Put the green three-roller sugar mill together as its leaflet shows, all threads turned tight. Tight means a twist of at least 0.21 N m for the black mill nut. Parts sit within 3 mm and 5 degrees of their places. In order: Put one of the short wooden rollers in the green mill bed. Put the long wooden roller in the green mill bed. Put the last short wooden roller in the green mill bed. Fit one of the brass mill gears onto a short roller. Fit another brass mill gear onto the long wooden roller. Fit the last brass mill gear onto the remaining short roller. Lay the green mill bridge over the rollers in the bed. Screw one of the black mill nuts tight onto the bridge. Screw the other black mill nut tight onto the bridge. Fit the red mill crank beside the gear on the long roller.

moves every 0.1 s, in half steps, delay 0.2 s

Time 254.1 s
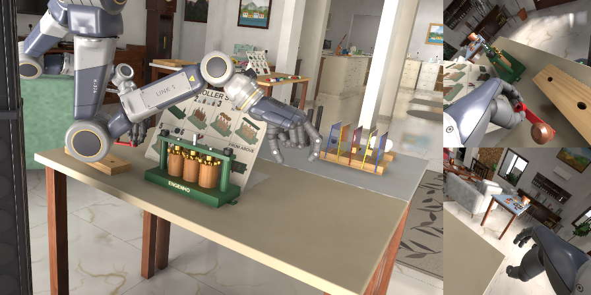C517 R543558438534594499587468463050t515514625i524579625m506579625r490540566l478539560e436560446 L434598571500600500429500570016t515470624i524441625m505438625r490457556l478459551e350539558

L553442472500464500500t502472489
L557444473500464500500t502473490i497513495m500513494
L557448473500464500500t502474491i497512496m499513495
L559450473500464500500t502475491m499512495
L559452471500464500500t502476491i498511496
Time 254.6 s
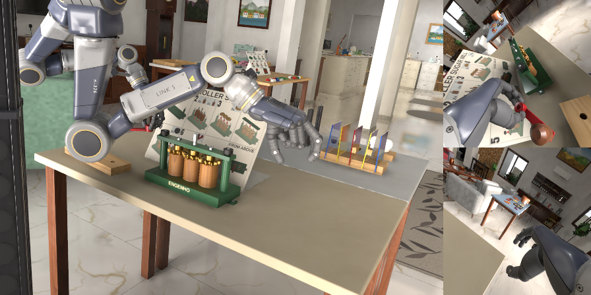C517 R543558438534594499587468463050t515514625i524579625m506579625r490540566l478539560e436560446 L448581563500600500409500542016t515470624i524441625m506438625r490457556l478459551e354544553

L561454471502464500500t502477492m500511496
L562456467502466500500
L562458465500466500500t501477492
L560462461500464500500i497510496
L556464457500464502500
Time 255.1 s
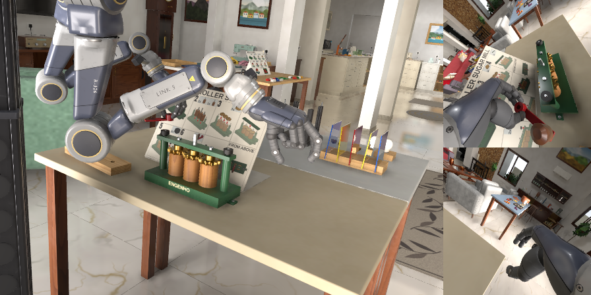C517 R543558438534594499587468463050t515514625i524579625m506579625r490540566l478539560e436560446 L466568555500600501400500509016t515470625i525441625m506438625r490457556l478459551e375556547

L552468450502464502500
L549472442502464500500e574496423
L541482436502464498500e549492434
L529496427502464500500t502476492i498511496m500512495e526492453
R498498500 L519514429500470500500e505494474
